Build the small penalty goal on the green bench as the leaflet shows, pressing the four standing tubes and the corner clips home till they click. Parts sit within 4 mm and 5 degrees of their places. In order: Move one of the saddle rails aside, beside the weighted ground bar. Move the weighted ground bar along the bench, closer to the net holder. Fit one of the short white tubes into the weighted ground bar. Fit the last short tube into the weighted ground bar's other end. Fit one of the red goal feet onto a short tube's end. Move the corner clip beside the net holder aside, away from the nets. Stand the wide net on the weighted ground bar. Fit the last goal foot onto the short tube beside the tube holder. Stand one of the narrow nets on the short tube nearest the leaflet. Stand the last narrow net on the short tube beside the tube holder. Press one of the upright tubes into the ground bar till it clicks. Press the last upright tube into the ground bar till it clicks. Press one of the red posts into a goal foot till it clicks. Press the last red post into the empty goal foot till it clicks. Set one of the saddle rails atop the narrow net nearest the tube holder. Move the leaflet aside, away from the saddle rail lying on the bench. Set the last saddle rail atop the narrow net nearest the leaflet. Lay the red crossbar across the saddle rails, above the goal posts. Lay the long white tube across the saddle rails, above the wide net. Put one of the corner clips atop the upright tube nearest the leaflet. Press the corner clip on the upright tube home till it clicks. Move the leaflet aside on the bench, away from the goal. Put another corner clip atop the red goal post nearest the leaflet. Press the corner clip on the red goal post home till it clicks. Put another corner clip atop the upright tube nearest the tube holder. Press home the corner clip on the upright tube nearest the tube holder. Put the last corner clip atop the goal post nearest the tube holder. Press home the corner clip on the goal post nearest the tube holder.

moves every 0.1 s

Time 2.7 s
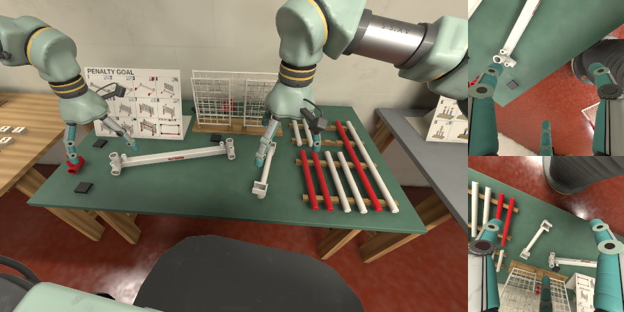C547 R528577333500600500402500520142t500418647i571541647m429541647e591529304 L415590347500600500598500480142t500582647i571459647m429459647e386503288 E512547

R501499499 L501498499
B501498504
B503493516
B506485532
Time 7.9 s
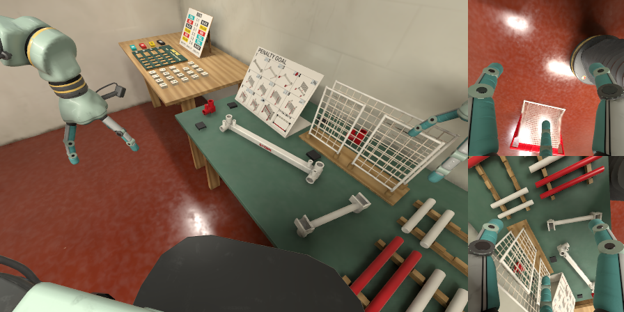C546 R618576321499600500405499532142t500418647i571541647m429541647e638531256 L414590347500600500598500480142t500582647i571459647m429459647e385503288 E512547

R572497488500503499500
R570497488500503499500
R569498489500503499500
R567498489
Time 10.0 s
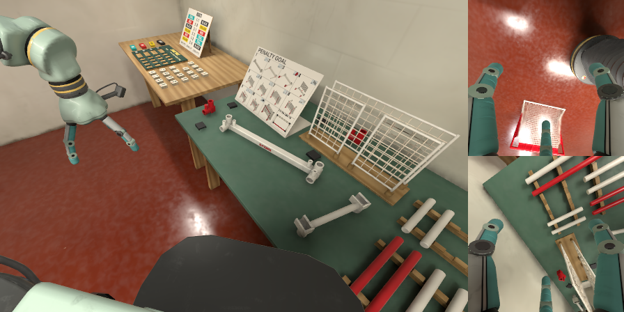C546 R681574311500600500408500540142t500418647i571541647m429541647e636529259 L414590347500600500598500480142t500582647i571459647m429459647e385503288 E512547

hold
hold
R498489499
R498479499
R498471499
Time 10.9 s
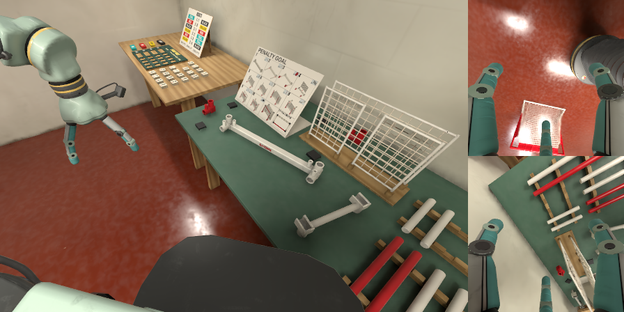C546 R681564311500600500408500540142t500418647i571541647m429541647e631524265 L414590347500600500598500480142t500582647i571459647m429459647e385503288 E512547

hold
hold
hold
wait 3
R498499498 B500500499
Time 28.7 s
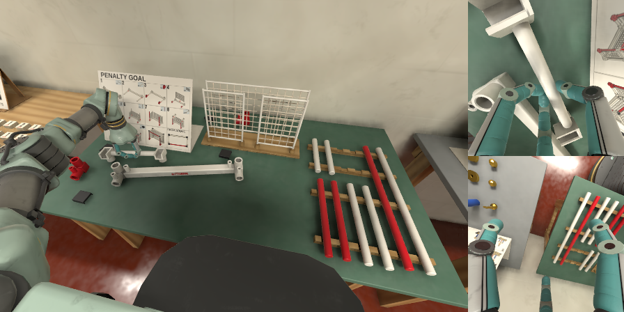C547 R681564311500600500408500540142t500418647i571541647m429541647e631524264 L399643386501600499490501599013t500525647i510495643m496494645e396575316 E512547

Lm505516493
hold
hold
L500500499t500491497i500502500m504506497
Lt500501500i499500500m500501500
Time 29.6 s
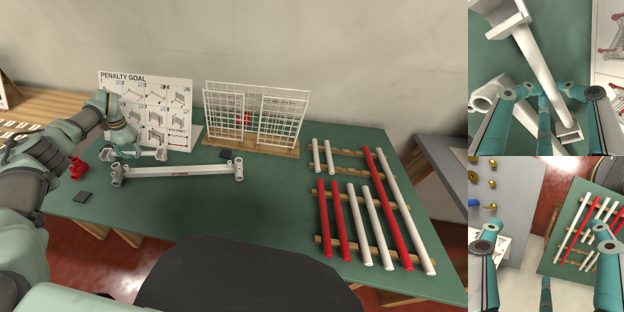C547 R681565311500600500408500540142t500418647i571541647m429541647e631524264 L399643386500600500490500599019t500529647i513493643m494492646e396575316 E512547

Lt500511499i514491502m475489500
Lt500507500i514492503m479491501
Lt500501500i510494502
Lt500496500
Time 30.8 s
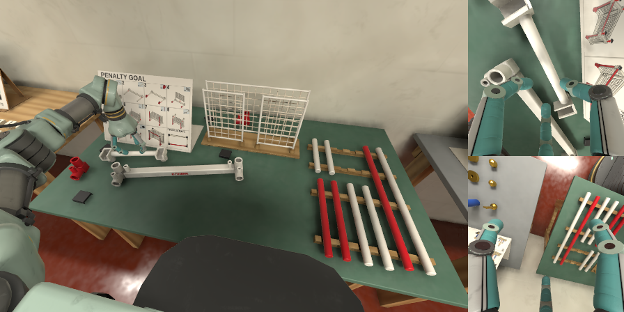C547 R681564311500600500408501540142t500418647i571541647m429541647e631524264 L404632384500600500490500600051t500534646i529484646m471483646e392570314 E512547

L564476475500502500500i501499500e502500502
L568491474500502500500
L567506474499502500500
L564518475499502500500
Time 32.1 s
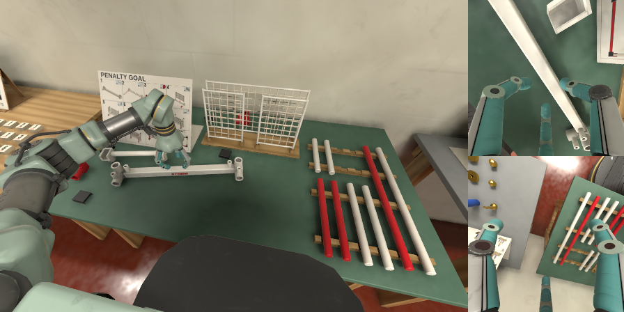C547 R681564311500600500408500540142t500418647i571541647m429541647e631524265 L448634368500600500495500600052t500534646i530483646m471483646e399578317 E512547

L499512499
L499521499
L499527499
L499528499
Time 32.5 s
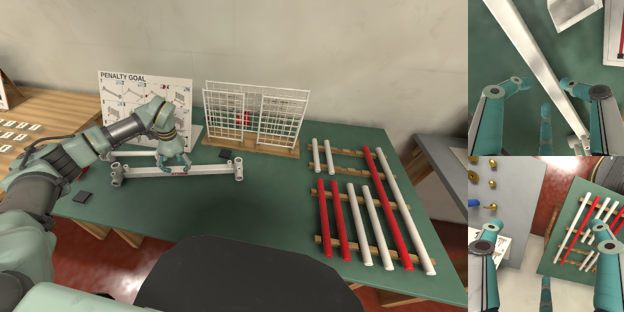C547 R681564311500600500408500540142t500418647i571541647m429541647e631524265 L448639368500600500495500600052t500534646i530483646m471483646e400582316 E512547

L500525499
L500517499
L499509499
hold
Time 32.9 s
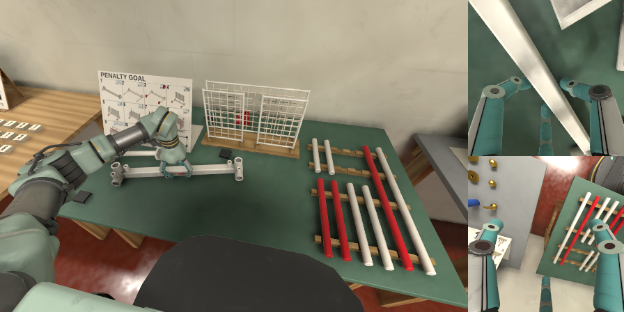C547 R681564311500600500408500540142t500418647i571541647m429541647e631524265 L448648368500600500495500600052t500534646i530483646m471483646e401586315 E512547

hold
hold
Lt500496500i497502500m503502500
Lt500495500m504502500
Li497502500m504502500
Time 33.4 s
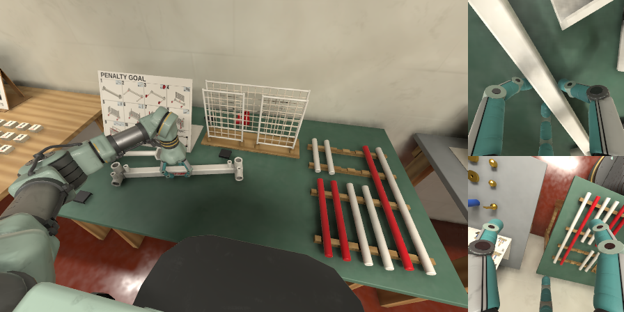C547 R681564311500600500408500540142t500418647i571541647m429541647e631524265 L448648368500600500495500600047t500531646i528484646m473484646e401586315 E512547

Lt500495500i497502500m504502500
Lt500501500i497502500m504502500
Lt500501500i497502500m504502500
Li496502500m499500500
hold
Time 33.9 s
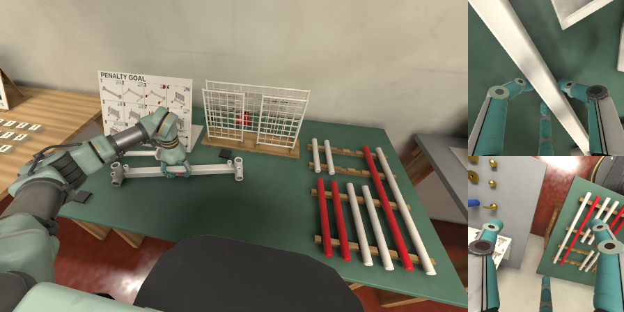C547 R681564311500600500408500540142t500418647i571541647m429541647e631524265 L448648368500600500495500600041t500531647i524486646m477486647e401586315 E512547

Li496502500
Li496503500
Li496503500
Li496504500
Li495504500
Li495504499
Li494505499
Li493505499
hold
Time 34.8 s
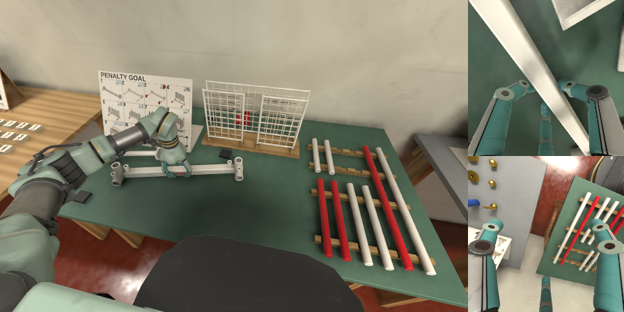C546 R681564311500600500408500540142t500418647i571541647m429541647e631524265 L448648368500600500495500600039t500531647i519487648m475485647e401586315 E512547

Li493506498
Li493507498
Li493507498
Li493507498
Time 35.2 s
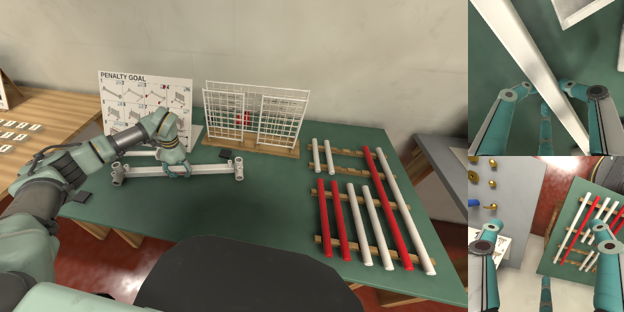C546 R681564311500600500408500540142t500418647i571541647m429541647e631524265 L448648368500600500495500600037t500532647i515489649m475485647e401586315 E512547

Li492507498
hold
Li492507498
Li492508498
Li491508497
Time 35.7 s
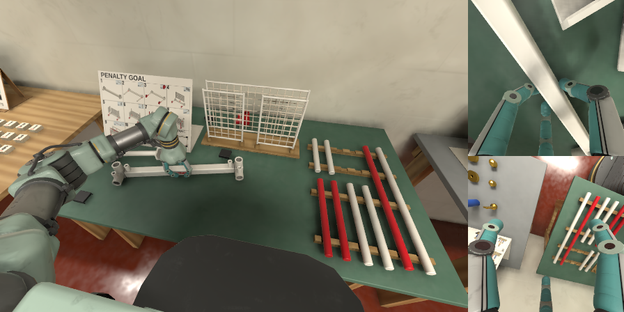C546 R681564311500600500408500540142t500418647i571541647m429541647e631524265 L448648368500600500495500600035t500532647i511490650m475485647e401586315 E512547

Lt500493498i489510493m507504498
Lt500482493i477517482m520512490
Lt500472488i468523470m530518482
Lt500470486i469524469m526515482
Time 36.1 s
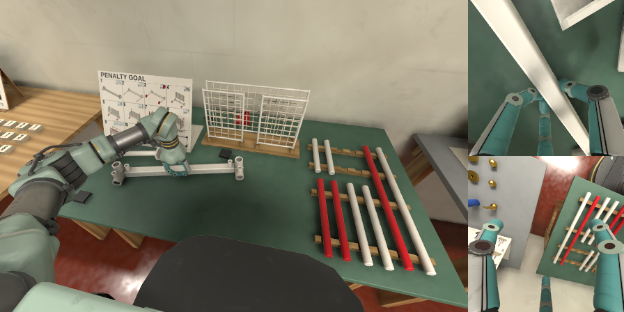C547 R681564311500600500408500540142t500418647i571541647m429541647e631524265 L448648368500600500495500600021t500531646i501491645m488490641e401586315 E512547

Lt500469485i476524475m517514488
Li477524476m514514490
L500498499t500470486i478524476
Li478525476
hold
Li478526475m513515489
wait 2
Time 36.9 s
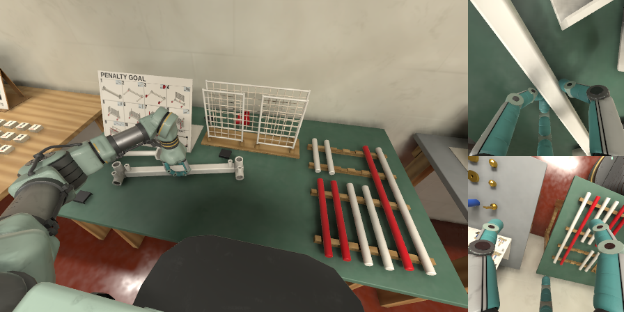C547 R681564311500600500408500540142t500418647i571541647m429541647e631524264 L448648368500600500495500600019t500531646i501491645m490491641e401586315 E512547

L500487499i479526476m512516490
L504475499
L518463497500502500500
L536457495500505500500t500469485i481527477m512515490
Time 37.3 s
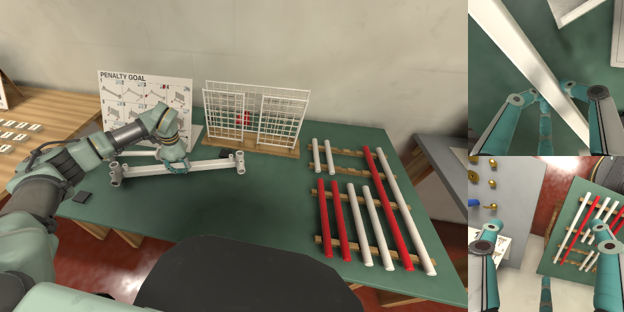C547 R681564311500600499408501540142t500418647i571541647m429541647e631524264 L450643368500600500496500600020t500532647i499492644m488493642e401583316 E512547

L554457491500507500500m520512486
L562461491500508500500i484527478
L567471490500509500500
L569482490500509499500e549488524
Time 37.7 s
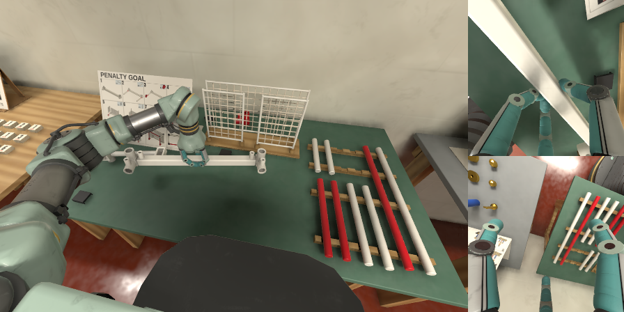C547 R681564311500600500408500540142t500418647i571541647m429541647e631524264 L470631365499600499505501600019t500531647i499492645m489492642e412577325 E512547

L568494489501508499500e550493520
L565504490501508499500e553500516
L561513490500508499500i484528478e553507511
L556519491500507499500e551507508
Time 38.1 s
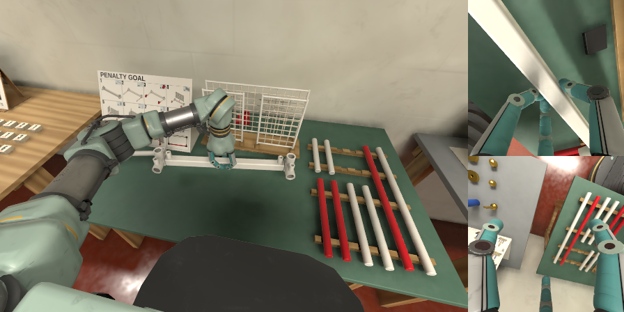C547 R681564311500600500408500540142t500418647i571541647m429541647e631524264 L494632362500600499515501599019t500532647i499492645m489492642e430576331 E512547

L541523493500505500500e539509503
L524524495501503500500i485529478e526511500
L509516497e513510498
L502507498501501499500e505505499
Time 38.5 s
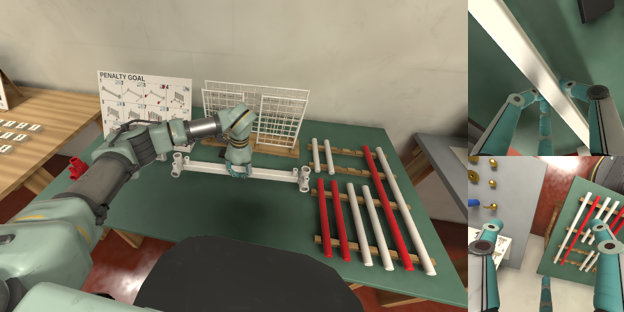C547 R681564311500600499408500540142t500418647i571541647m429541647e630524264 L505641360499600499520501598019t500532647i500492645m489492641e440580331 E512547

Li486530479e503501500
L499496499
hold
hold
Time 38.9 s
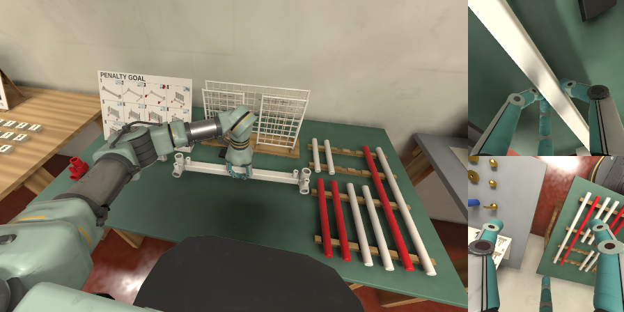C547 R681564311500600500408500540142t500418647i571541647m429541647e631524264 L505642360500600499521501598018t500532647i500493645m490492641e441580331 E512547

hold
L497501498502502499500t499468484i487530479
L495506496502505498500
L494510496502505498500
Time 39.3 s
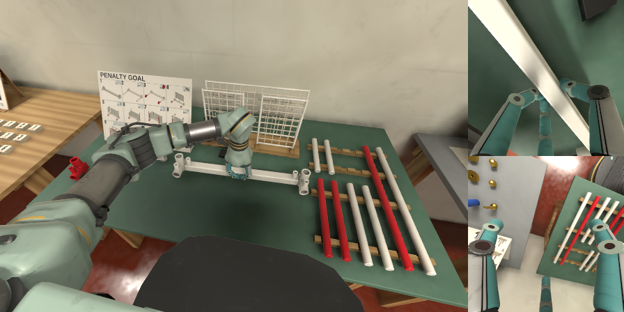C547 R681564311500600500408500540142t500418647i571541647m429541647e631524264 L505643360501600501523499597018t500532647i501493645m490492641e439582331 E512547

L495509497502504499500t499467484i488530480
L498507499
L499505498
Lt499467484i486531479m514510489
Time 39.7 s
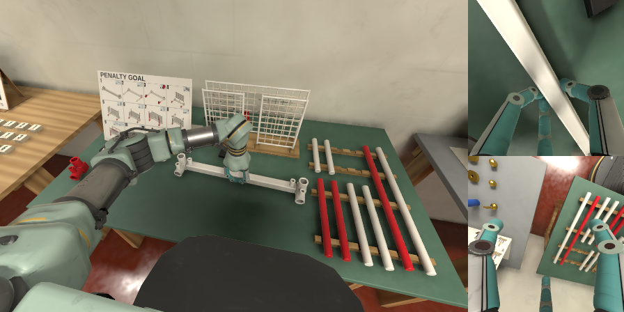C547 R681564311500600500408500540142t500418647i571541647m429541647e631524264 L504647359501600502526498596018t500532647i503493646m492492641e438584330 E512547

L499498499
hold
hold
L499496499
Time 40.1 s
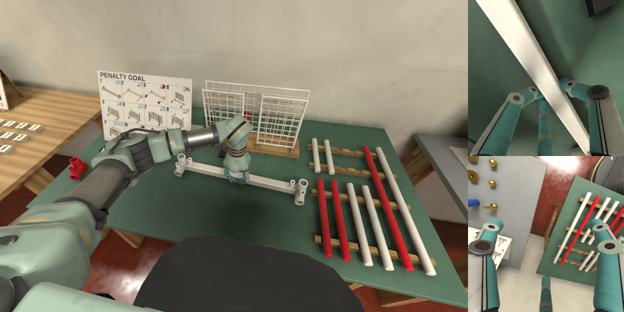C547 R681564311500600500408500540142t500418647i571541647m429541647e631524264 L504648359501600502526498597018t500532647i503493646m492492641e438584329 E512547

L499499499t499474489i487523485m510509492
Lt500491497i495507496m504503497
Lt500501500i501500500m499500500
Lt500502500i502499500m498499500
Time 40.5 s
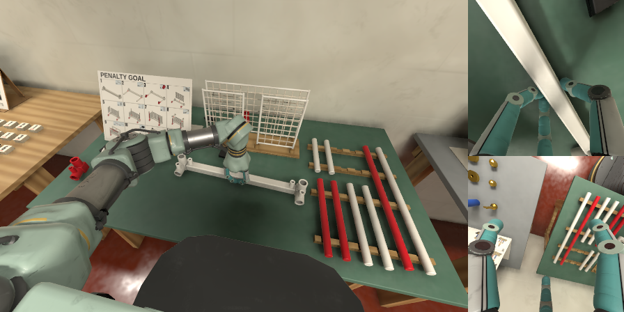C547 R681564311500600500408500540142t500418647i571541647m429541647e631524264 L504648360502600502526498597021t500534647i503492646m491491641e438585330 E512547

Lt500503500i503499500m497499500
Lt500503499i504499499m497498500
Lt500509500i518493500m485493504
Lt500506500i529488499m484493504
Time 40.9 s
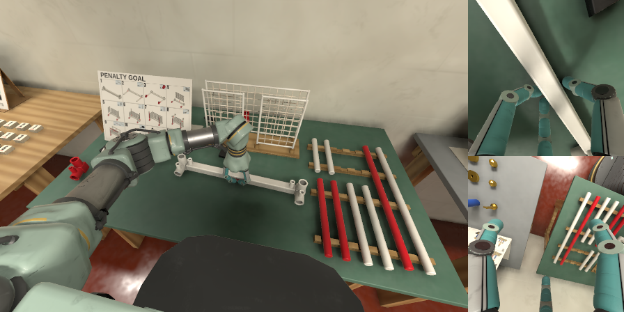C547 R681564311500600500408500540142t500418647i571541647m429541647e631524264 L504648360502600502526497597037t500541647i513488646m483487643e438585330 E512547

Lt500501500i523492500m486495504
Lt500496500i512496500m492498502
Lt500494500i502500501m496499501
Lt500494500m497499501
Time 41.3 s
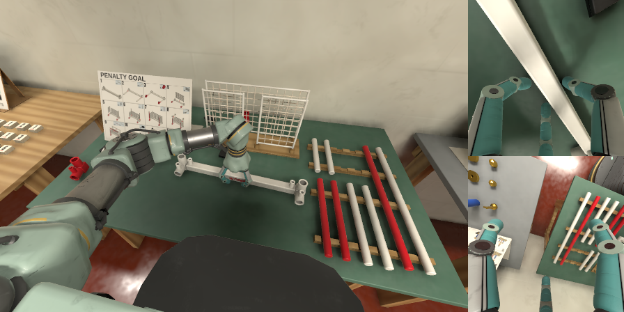C547 R681564311500600500408500540142t500418647i571541647m429541647e631524264 L504648360502600502526497597054t500537647i530482646m472484646e438585330 E512547

Li499501501
hold
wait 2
L499496499t500499500
L499486499
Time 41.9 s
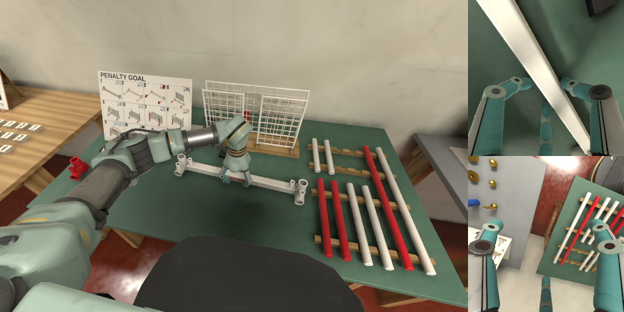C547 R681564311500600500408500540142t500418647i571541647m429541647e631524264 L504648360502600502526498597053t500535647i529483647m471483647e438585330 E512547

L498473499t500498500
L490459496500498500500
L479449493499495500500
L467444490499492500500
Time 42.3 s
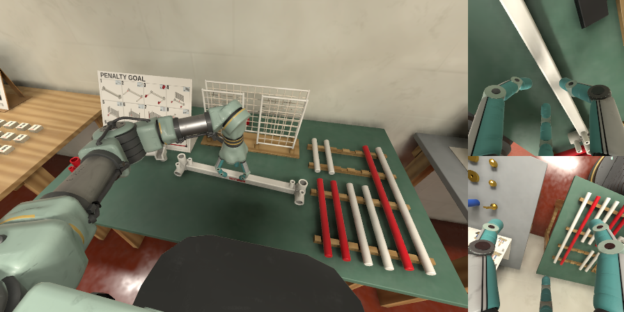C547 R681564311500600500408500540142t500418647i571541647m429541647e631524264 L500633358502600502523498597051t500533647i529483647m471483647e434577331 E512547

L459442487499491500500t500501500
L455443485499490500500
L454442485499490500500
L454442485499489500500
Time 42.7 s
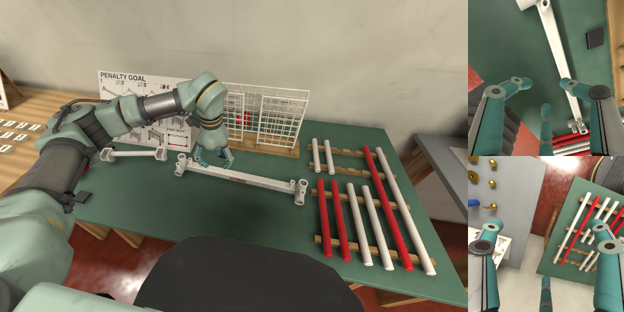C547 R681564311500600500408500540142t500418647i571541647m429541647e631524264 L485614354502600502511498599052t500534647i529483647m471483647e419566330 E512547

L453442485499489500500
L453442485499489501500
L453443485499490501500
L454442486499490501500
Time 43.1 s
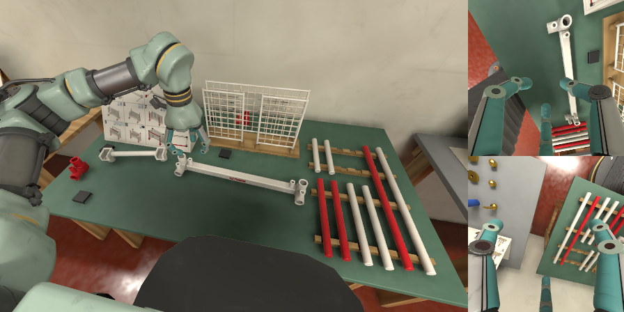C547 R681564311500600500408500540142t500418647i571541647m429541647e631524265 L470596349501600502499498600052t500534647i529483647m471483647e405553325 E512547

L454443486499490500500
L454442485499489500500
L454443485499489500500
L455444485499490501500
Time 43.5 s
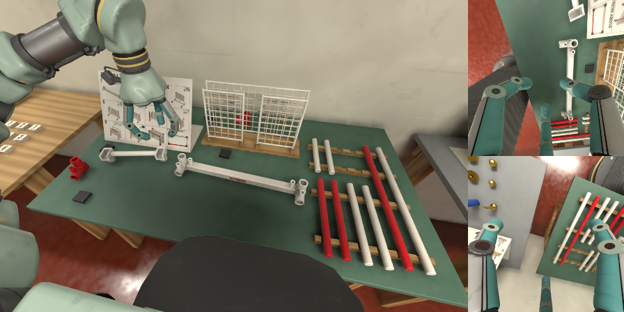C547 R681564311500600500408500540142t500418647i571541647m429541647e631524265 L453573344501600501484499599052t500534647i529483647m471483647e393540317 E512547

L457447486499490501500
L464454488499492501500
L472464490499494500500e487471478
L483479494499496500500e493481486
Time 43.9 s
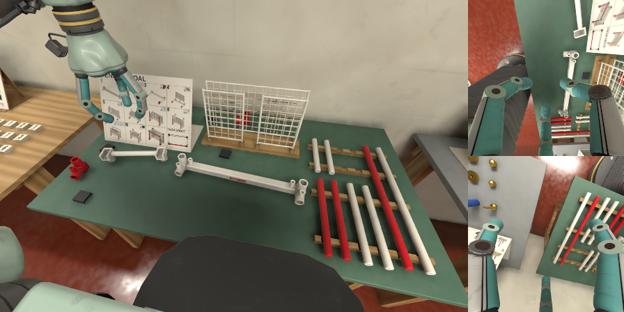C546 R681564311500600500408500540142t500418647i571541647m429541647e631524265 L441558340501600500475500597052t500534647i529483647m471483647e386529307 E512547

Le497490493
hold
hold
hold
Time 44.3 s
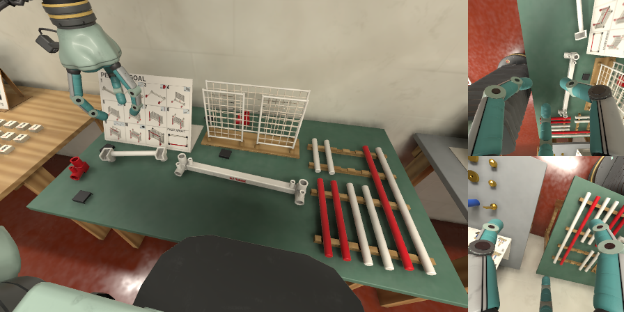C546 R681564311500600500408500540142t500418647i571541647m429541647e631524265 L440557340501600500474501597052t500534647i529483647m471483647e385527305 E512547

hold
B500500507
B500500521
B500500537
